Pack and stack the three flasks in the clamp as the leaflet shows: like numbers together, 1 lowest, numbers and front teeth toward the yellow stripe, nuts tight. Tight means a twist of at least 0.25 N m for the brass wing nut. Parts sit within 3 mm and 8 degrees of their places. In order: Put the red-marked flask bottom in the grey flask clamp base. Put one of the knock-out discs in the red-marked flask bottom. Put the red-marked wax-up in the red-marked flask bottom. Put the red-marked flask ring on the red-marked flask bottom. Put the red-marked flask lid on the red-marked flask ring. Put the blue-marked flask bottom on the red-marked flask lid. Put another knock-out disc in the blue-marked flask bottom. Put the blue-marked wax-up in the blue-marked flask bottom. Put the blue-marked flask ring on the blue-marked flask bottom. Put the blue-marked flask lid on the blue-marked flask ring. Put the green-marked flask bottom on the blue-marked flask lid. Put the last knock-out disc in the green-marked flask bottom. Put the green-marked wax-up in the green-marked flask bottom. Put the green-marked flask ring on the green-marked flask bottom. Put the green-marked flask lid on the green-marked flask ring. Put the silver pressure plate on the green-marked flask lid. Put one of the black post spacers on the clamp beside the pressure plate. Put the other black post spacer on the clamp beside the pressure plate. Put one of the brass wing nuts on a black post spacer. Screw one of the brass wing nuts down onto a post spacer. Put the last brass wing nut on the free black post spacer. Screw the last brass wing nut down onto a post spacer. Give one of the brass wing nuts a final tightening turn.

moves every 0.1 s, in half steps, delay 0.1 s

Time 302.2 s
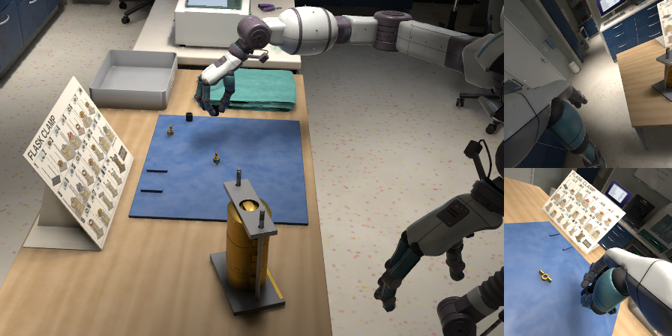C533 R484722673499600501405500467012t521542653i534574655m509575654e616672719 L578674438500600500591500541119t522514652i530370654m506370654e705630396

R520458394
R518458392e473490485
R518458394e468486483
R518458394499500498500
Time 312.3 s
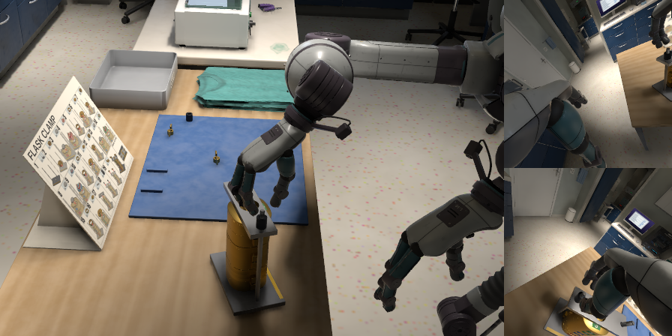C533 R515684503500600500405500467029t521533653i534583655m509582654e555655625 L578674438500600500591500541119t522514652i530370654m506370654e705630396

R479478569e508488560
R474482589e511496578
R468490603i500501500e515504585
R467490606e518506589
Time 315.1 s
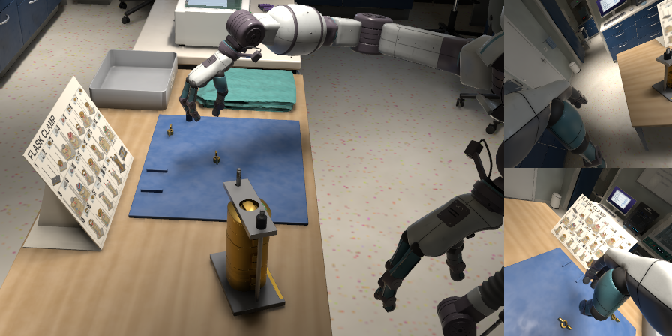C533 R477709642500600500405500468036t521530653i534586655m509586654e599671708 L578674438500600500591500541119t522514652i530370654m506370654e706630397

R475536606e519506513
R475538606e513510509
R473538606e507510504
R473532604e502508499
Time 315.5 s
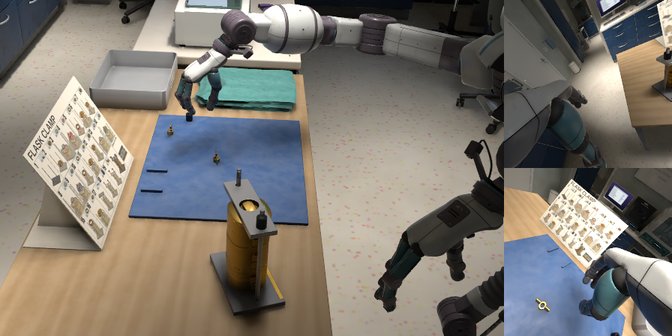C533 R471717666501600500405500468036t521530653i534586655m509586654e603673710 L578674438500600500591500541119t522514652i530370654m506370654e706630396

R475532606e497508497
R475534606e491510492
R475534606e486510488
R475536604e478512482
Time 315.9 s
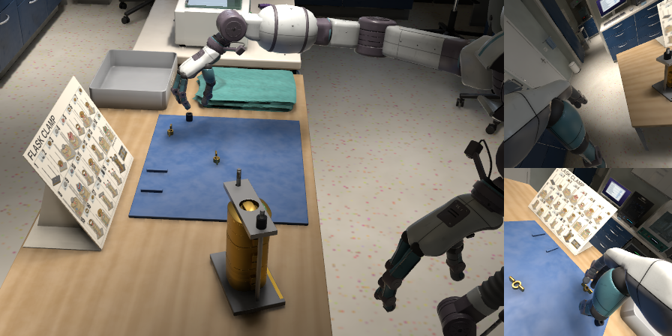C533 R466724688501600500405500468036t521530653i534586655m509586654e601675709 L578674438500600500591500541119t522514652i530370654m506370654e706630396

R477542597e475512478
R481550583e472514475
R485546555e479512479
R493536525
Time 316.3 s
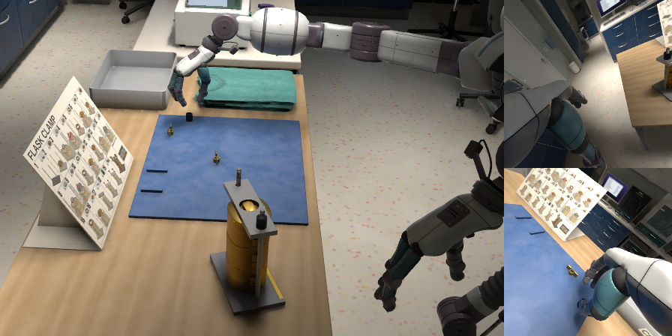C533 R462731705501600500405500468036t521530653i534586655m509586654e597677705 L578674438500600500591500541119t522514652i530370654m506370654e705630396

R498520507
hold
R499500498
hold
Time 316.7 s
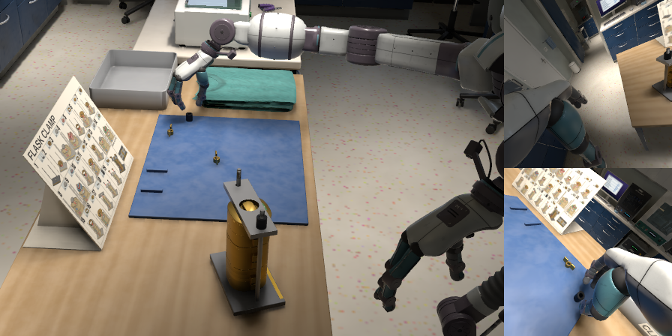C533 R461736709500600500405500468036t521530653i534586655m509586654e595678703 L578674438500600500591500541119t522514652i530370654m506370654e705630396

hold
hold
hold
R499512498500498500500
R497526497
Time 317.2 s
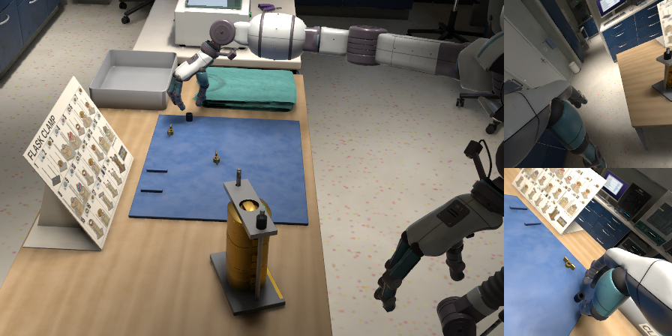C533 R461736709500600500405500468036t521530653i534586655m509586654e595679703 L578674438500600500591500541119t522514652i530370654m506370654e705630396

R497540497
R498540499
R500536500
R500528500
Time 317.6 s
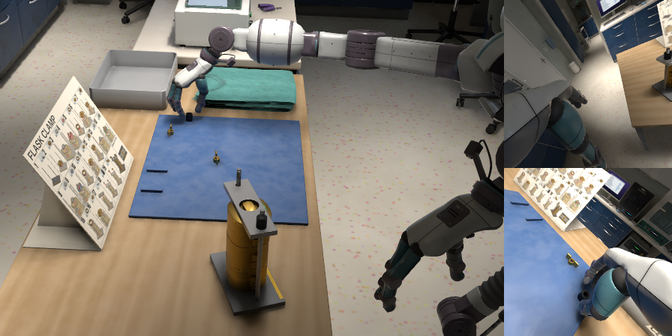C533 R460744708500600500405500467036t521530653i534586655m509586654e594682701 L578674438500600500591500541119t522514652i530370654m506370654e705630396

R500514500
hold
R500500500
hold
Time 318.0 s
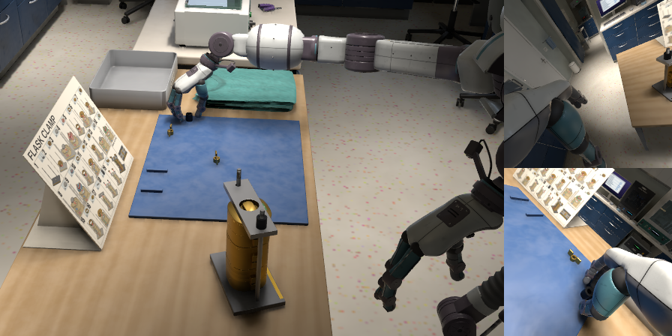C533 R460746708500600500405500467036t521530653i534586655m509586654e594683701 L578674438500600500591500541119t522514652i530370654m506370654e705630396

Rt501502500i500498500m500499500
Rt501505500i500494500m500495500
Rt500509500i500491500m500492500
Rt500511500i500489500m500490500
Rt500510500i500494500m500489500
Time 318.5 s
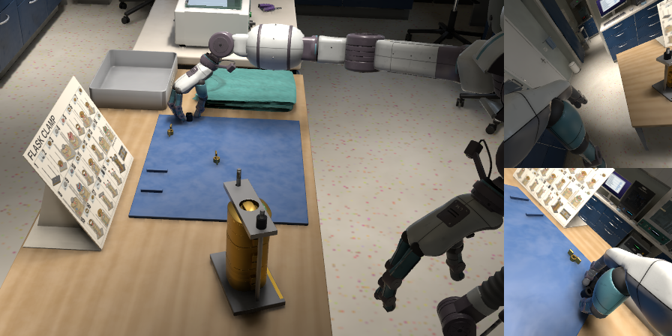C533 R460746708500600500405500467020t521537653i534577655m509579654e594683701 L578674438500600500591500541119t522514652i530370654m506370654e705630396

Rt500503500i500494500m500495500
Ri499497499m500500499
Rt501507497i499495498m500498498
Rt501512496i499495498m500496498
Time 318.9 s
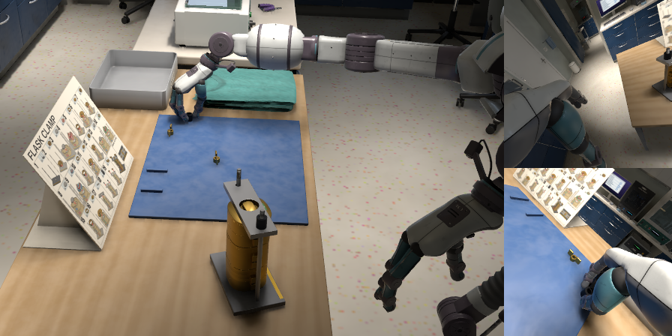C533 R460746708500600500405500467015t521539654i534574655m509576654e594683701 L578674438500600500591500541119t522514652i530370654m506370654e705630396

hold
Ri499494498
Rm500495498
hold
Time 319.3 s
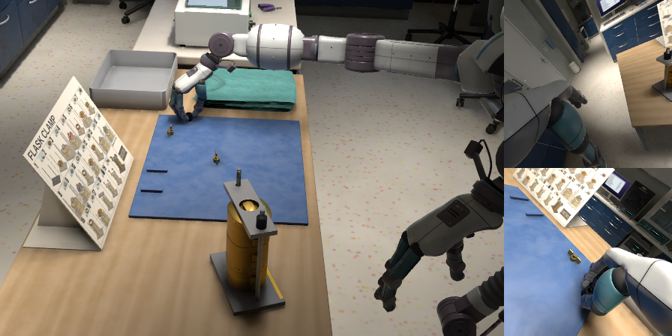C533 R460746708500600500405500467013t521541652i534574655m509576654e594683701 L578674438500600500591500541119t522514652i530370654m506370654e705630396

R499496498i498493498
R501482496t501511497
R503462491
R507438469
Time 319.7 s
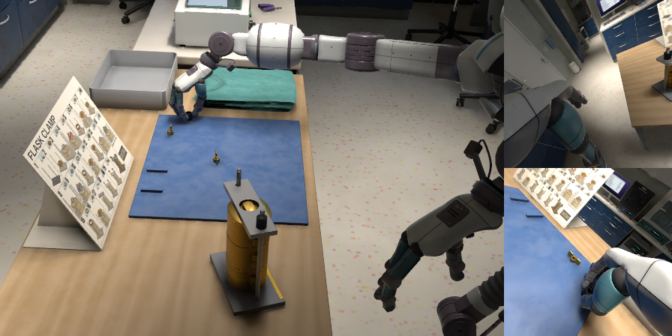C533 R460743707500600500406500467013t521541652i534574655m509575654e595682702 L578674438500600500591500541119t522514652i530370654m506370654e705630396

R515426445t502512497m499494498e526470530
R520430421t502513497i499492498e528472531
R524442407t502514496i499491497m499493497e527478527
R523454397e523484520
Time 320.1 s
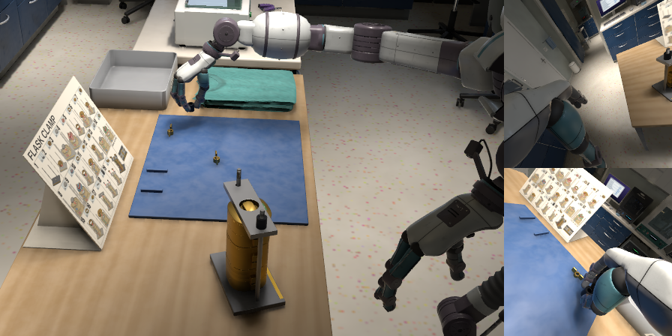C533 R464731695500600501405500467012t521541653i534574655m509575654e599678707 L578674438500600500591500541119t522514652i530370654m506370654e705630396

R523456397e515484514
R525458396e507486508
R525458396e506490505
R525456396e498488501
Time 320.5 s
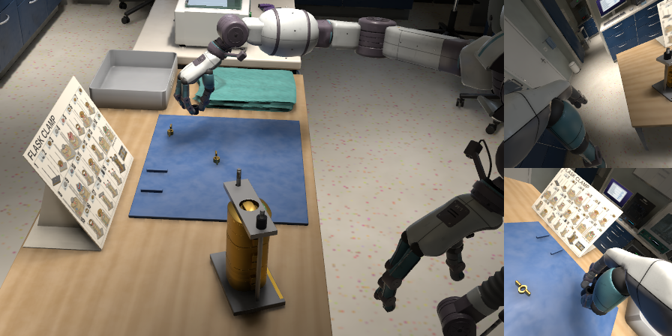C533 R469722674500600501405500468012t521541653i534573655m508574654e603674710 L578674438500600500591500541119t522514652i530370654m506370654e705630396

R525458394e493488496
R525458394e489490493
R525458394e482488489
R525460396e479488485
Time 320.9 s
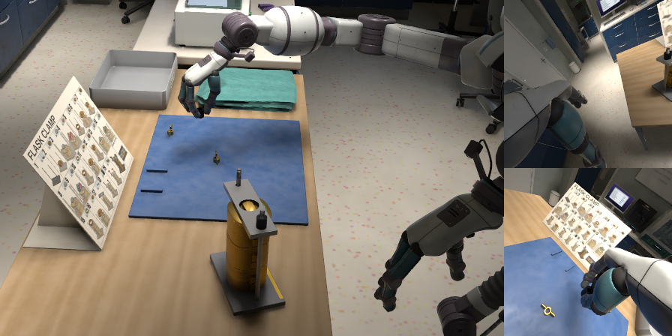C533 R475712650500600500405500467012t521542653i534573655m508574654e601672709 L578674438500600500591500541119t522514652i530370654m506370654e705630396

R525460396e476490482
R525458394e470488478
R527462394e467490474
R525460394e464488469
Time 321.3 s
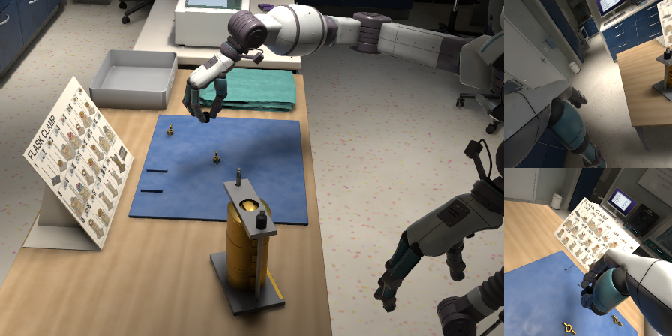C533 R480705631500600500405500467012t521542653i534573655m508574654e597670706 L578674438500600500591500541119t522514652i530370654m506370654e705630396

R525458394e463486467
R525460394e459484462
R527460394e456486457
R525458394e455484455
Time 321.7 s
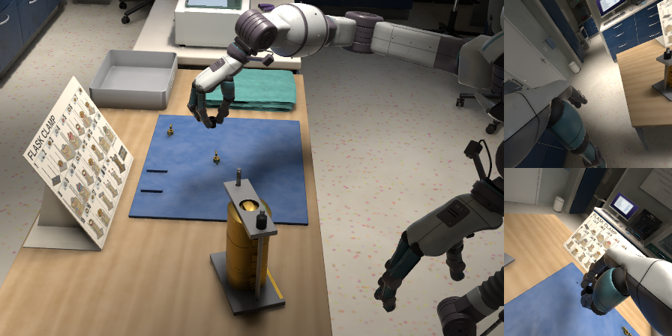C533 R486696607500600500405500467012t521542653i534573655m508574654e587666697 L578674438500600500591500541119t522514652i530370654m506370654e705630396

R525460394e454482451
R527460394e455480449
R527462394e453480441
R527462394e455480440
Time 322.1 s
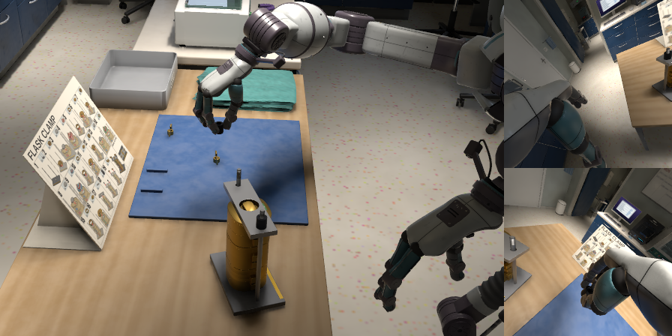C533 R490689588500600500405500467012t521542653i534573655m508574654e580664690 L578674438500600500591500541119t522514652i530370654m506370654e705630396

R527464394e453478433
R527462394e453474428
R525460394e457472427
R525458394e458470421
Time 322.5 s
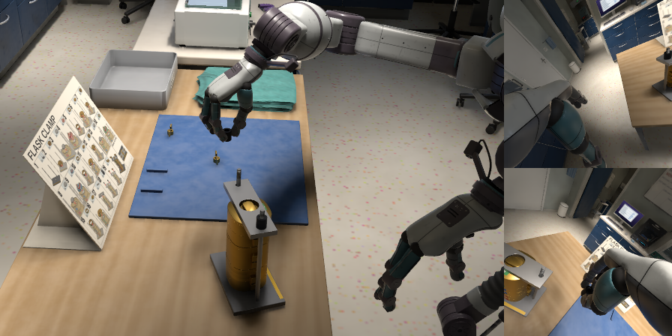C533 R496681566500600500405500467012t521542653i534573655m508574654e571659676 L578674438500600500591500541119t522514652i530370654m506370654e705630396

R525460396e462470422
R525474403t502514496m500495498
R521484416
R515508445
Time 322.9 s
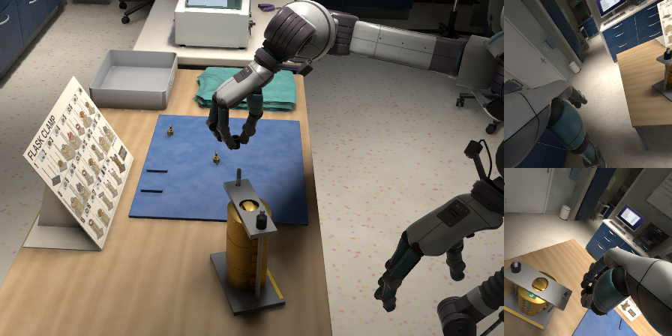C533 R502674544500600500405500467012t521542653i534573655m508574654e562653657 L578674438500600500591500541119t522514652i530370654m506370654e705630396

R507518473
R502518491
hold
hold
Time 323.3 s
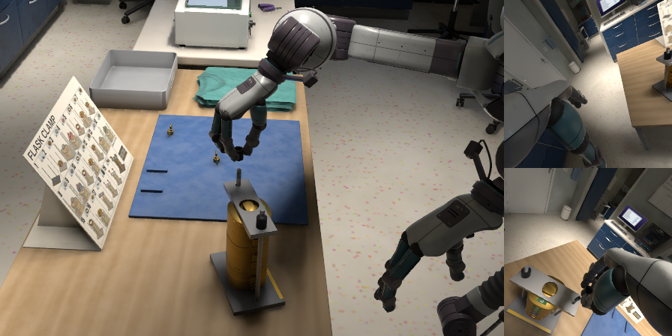C533 R502677540500600500405500467012t521541653i534573655m508574654e561654655 L578674438500600500591500541119t522514652i530370654m506370654e705630396

hold
hold
hold
hold
R501500502500502500500
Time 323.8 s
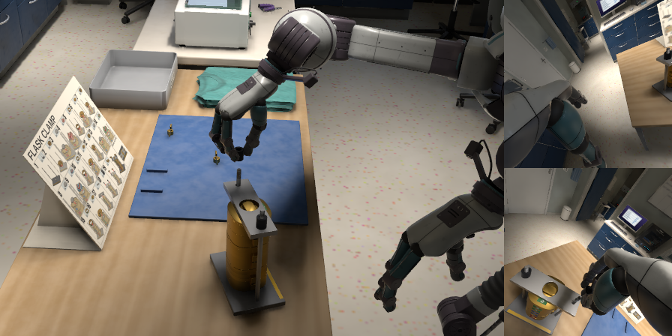C533 R502677540500600500406500467012t521541653i534573655m508574654e561655655 L578674438500600500591500541119t522514652i530370654m506370654e705630396

R502504499
R502508499
R501510498
R502510499
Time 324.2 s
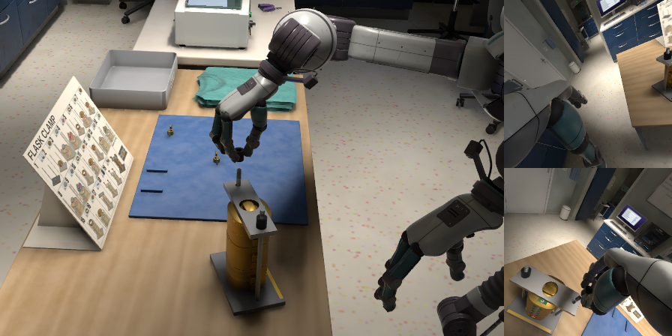C533 R503678540500600500405500468012t521541653i534573655m508574654e561655655 L578674438500600500591500541119t522514652i530370654m506370654e705630396

R502512499
R502512499
R500512500
R500510500
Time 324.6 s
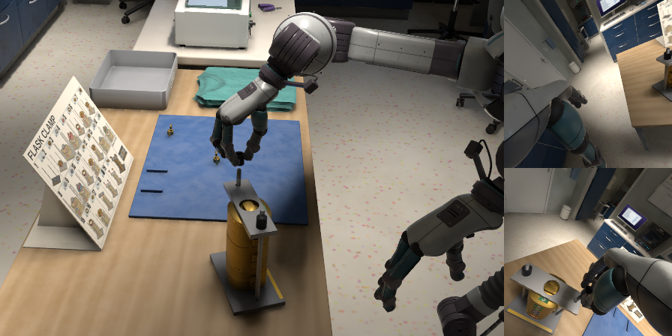C533 R503681540500600500405500468012t521541653i534573655m508574654e561657655 L578674438500600500591500541119t522514652i530370654m506370654e705630396

R500512500
R500512500e501500502
R500512500e501500504
R500510500
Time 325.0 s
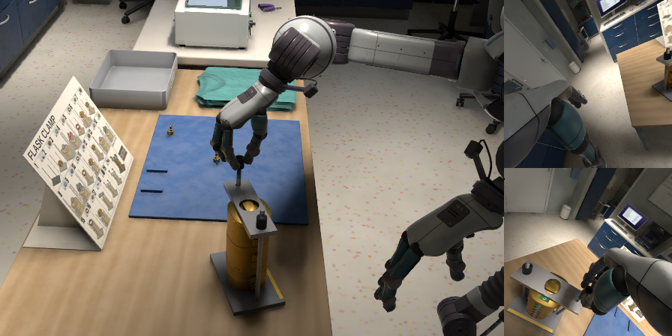C533 R503683540500600500405500468012t521541653i534573655m508574654e561657656 L578674438500600500591500541119t522514652i530370654m506370654e705630396

R500510500
R500512500
R500512500
R500512500
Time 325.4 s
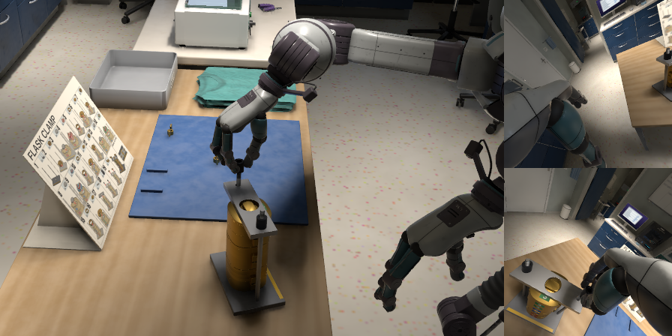C533 R503685540500600500405500468012t521541653i534573655m508574654e561659656 L578674438500600500591500541119t522514652i530370654m506370654e705630396

R500510500
R500510500
R500512500i497490497
R500512500
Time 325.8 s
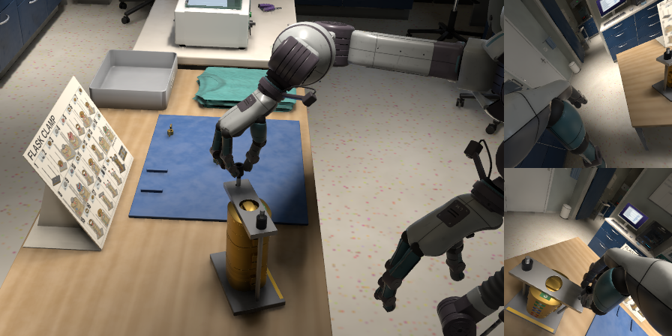C533 R503687540500600500405500468012t521541653i534573655m508574654e561660656 L578674438500600500591500541119t522514652i530370654m506370654e705630396

R500512500
R500510500
R500512500
R500512500
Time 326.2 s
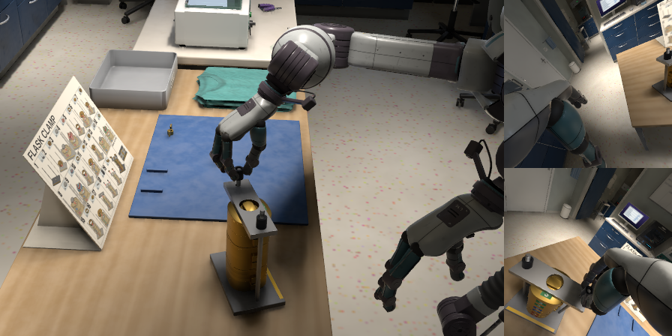C533 R503690540500600500405500468012t521541653i533573655m508574654e562661656 L578674438500600500591500541119t522514652i530370654m506370654e705630396

R500512500
R500512500
R500512500
R500512500
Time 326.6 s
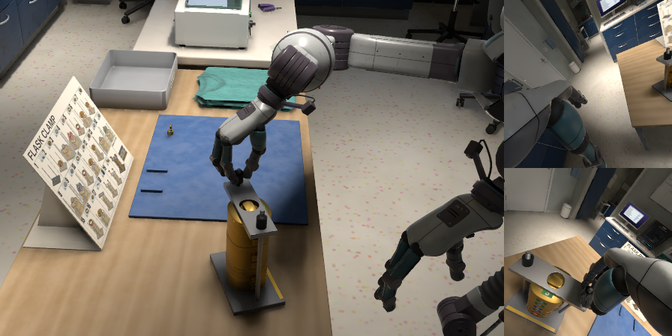C533 R503692540500600500405500468012t521541653i533573655m508574654e562663657 L578674438500600500591500541119t522514652i530370654m506370654e705630396

R500510500
R500510500m500496499
hold
hold
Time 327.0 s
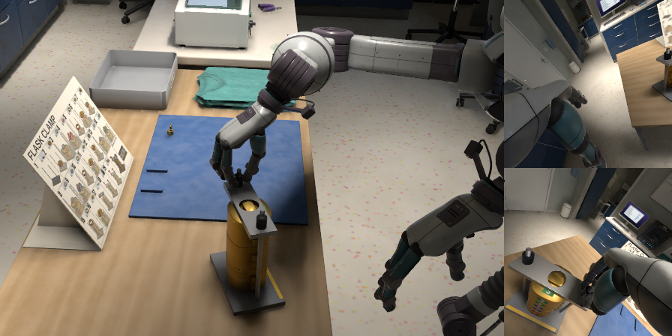C533 R503694540500600500405500468012t521541653i533573655m508574654e562664657 L578674438500600500591500541119t522514652i530370654m506370654e705630396

R500500500
hold
hold
hold
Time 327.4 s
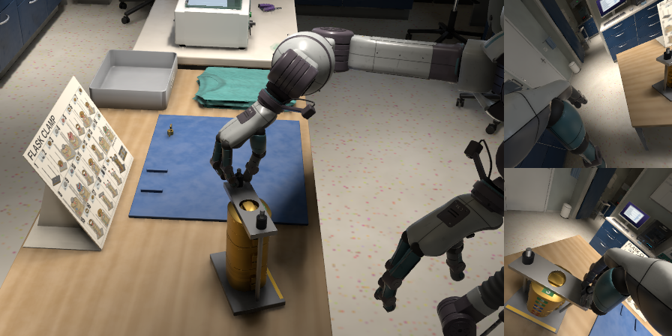C533 R503694540500600500405500468012t521541653i533573655m508575654e562664657 L578674438500600500591500541119t522514652i530370654m506370654e705630396

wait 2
Rt501508498i499494498m500497499
Rt500501500i500499500m500499500
Rt500499500i500501500m500501500
hold
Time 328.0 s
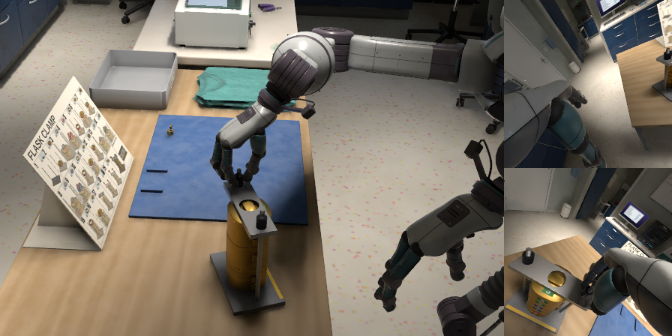C533 R503694540500600500405500468015t521540653i534575655m508575654e562664657 L578674438500600500591500541119t522514652i530370654m506370654e705630396

Rt500500499i500501500m500502500
Rt500499500i500501500
Rt500496500i499505500m500505500
Rt501493500i499509499m500508500
Rt501494500i500507499m500506500
Rt501498500i501503499m501502500
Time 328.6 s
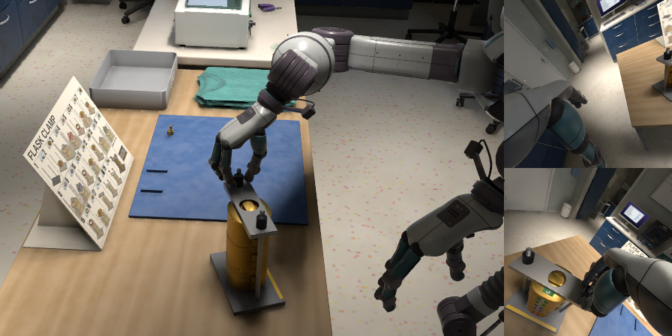C533 R503694540500600500405500468026t521535653i533581655m508582654e562664657 L578674438500600500591500541119t522514652i530370654m506370654e705630396

R500492500i501500500
R500476500
R500460500
R500450500
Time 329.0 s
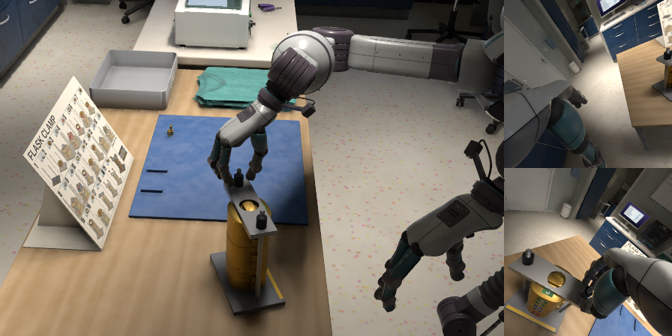C533 R503691540500600500405500468028t521534653i534583654m509582654e562662656 L578674438500600500591500541119t522514652i530370654m506370654e705630396

R502456499
R502476499
R500494500
hold
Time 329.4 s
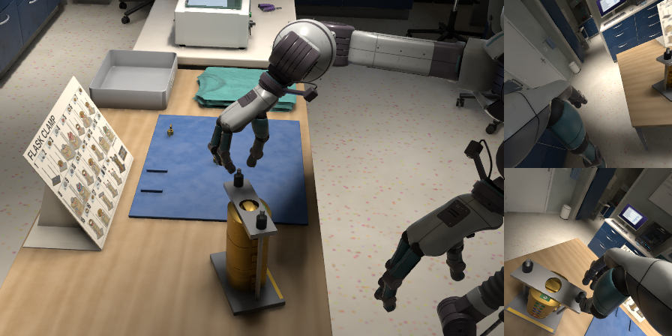C533 R503684540500600500405500468028t521534653i534582654m509582654e561660655 L578674438500600500591500541119t522514652i530370654m506370654e705630396

hold
hold
R499500517500502500500t500498500i500502500m500502500
R494502535t500497500i500503500m500503500
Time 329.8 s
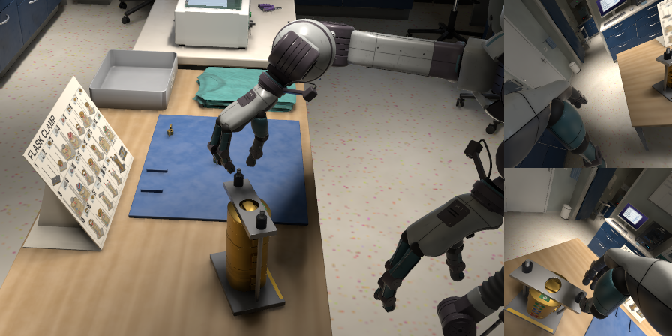C533 R503684541500600500405500468028t521534653i534583654m509583654e561660656 L578674438500600500591500541119t522514652i530370654m506370654e706630396

R491512553500502500500e517504543
R491522561500502500500e521508550
R489534574500504500500e529518562
R487542588500506500500e535526569
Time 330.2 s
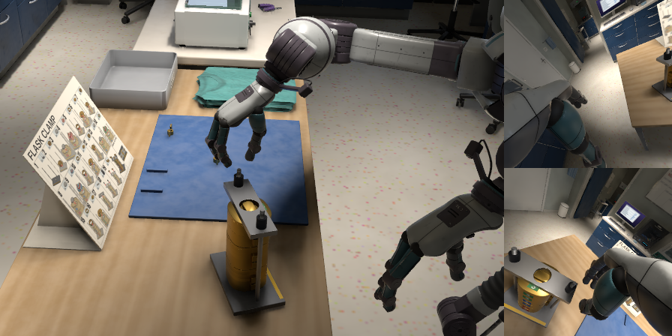C533 R501688553499600500405499470034t521531653i534585654m509585654e566662666 L578674438500600500591500541119t522514652i530370654m506370654e706630397

R484546601499506498500e541528575
R482546608499506498500e546526578
R483548610500506500500e550524575
R484548607e553522572
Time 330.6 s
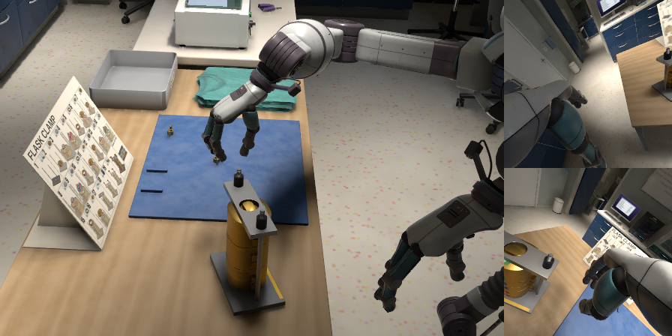C533 R498698574500600500403500474034t521531653i534585654m509585654e575667682 L578674438500600500591500541119t522514652i530370654m506370654e706630397

R484550607500504500500e554522567
R484550607500506500500e555522565
R484550607500506500500e553518559
R482546608500506500500e555514557
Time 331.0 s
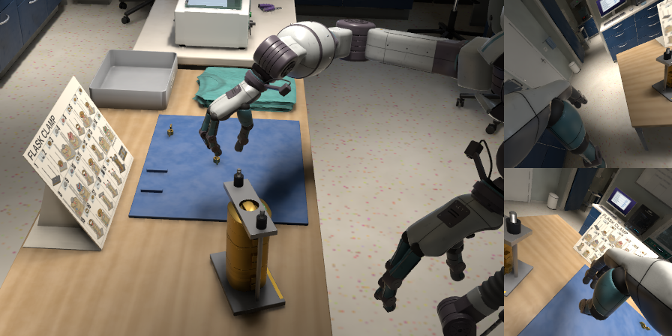C533 R494708596500600500403500477034t521531653i534585654m509585654e586671695 L578674438500600500591500541119t522514652i530370654m506370654e706630397

R483548610500506500500e553514551
R484550607500506500500e551514545
R486552607500506500500e550514541
R484550607500506500500e549510539
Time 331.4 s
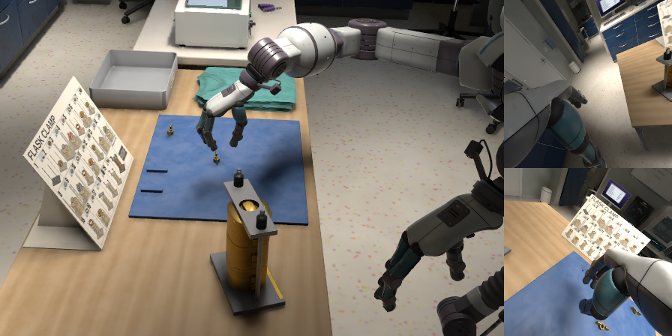C533 R491717615500600500402500481034t521531653i534585654m509585654e594674703 L578674438500600500591500541119t522514652i530370654m506370654e706630397

R484550607500506500500e546508536
R483548605500506500500e543506531
R486552598501506502500e539508526
R486556586e531508520
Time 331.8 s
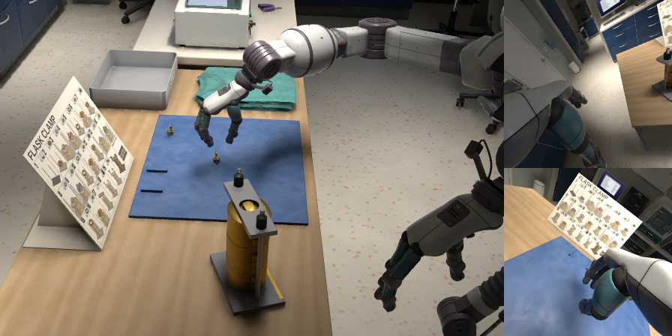C533 R487728639500600500401500486034t521531653i534585654m509585654e606676712 L578674438500600500591500541119t522514652i530370654m506370654e706630397

R491554555e520514511
R497542524500502500500e509514503
R500522506
hold
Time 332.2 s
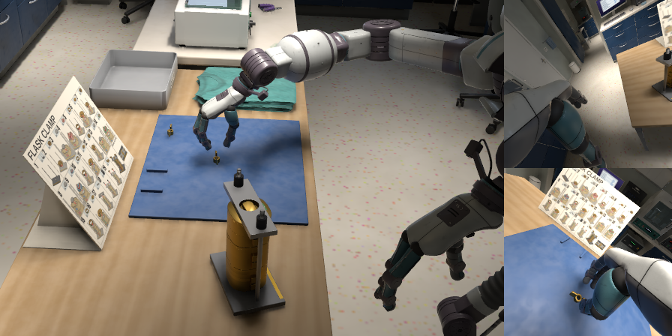C533 R486737647501600500401500487034t521531653i534585654m509585654e608678714 L578674438500600500591500541119t522514652i530370654m506370654e706630396

hold
hold
hold
hold
R497514497500498500500
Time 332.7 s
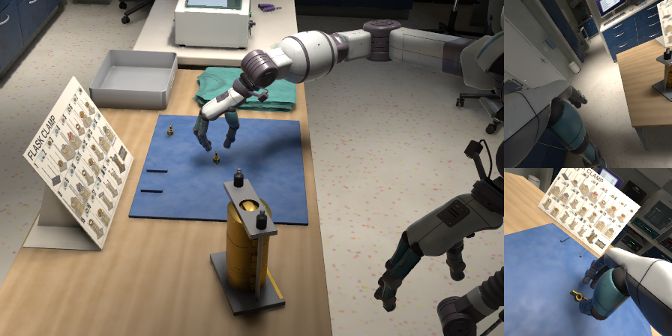C533 R486737647500600500401500487034t521531653i534585654m509585654e609678714 L578674438500600500591500541119t522514652i530370654m506370654e705630396

R496528495
R499540496500498500500
R499540498
R499538498
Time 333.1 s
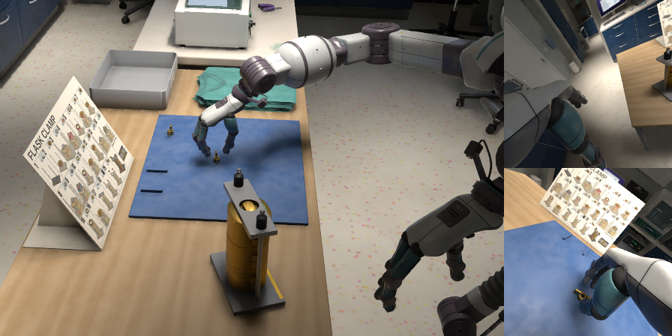C533 R486744646500600500401500485034t521531653i534585654m509585654e608681713 L578674438500600500591500541119t522514652i530370654m506370654e705630396

R499528498
R500516500
hold
hold
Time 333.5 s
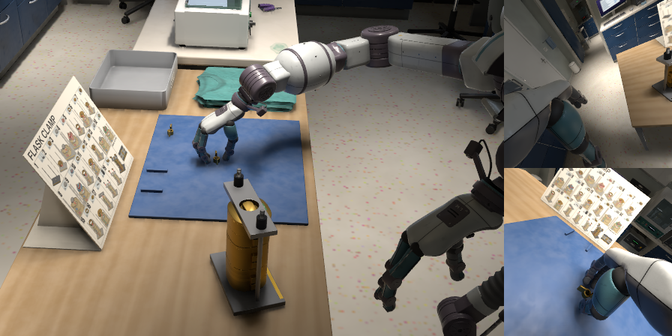C533 R486748646500600500401500486034t521531653i534585654m509585654e608682712 L578674438500600500591500541119t522514652i530370654m506370654e705630396

hold
hold
R500502500
R500504500
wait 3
R500500500t500503500i500497500m500497500
Rt500504500i500496500m500495500
Rt500504500i500496500
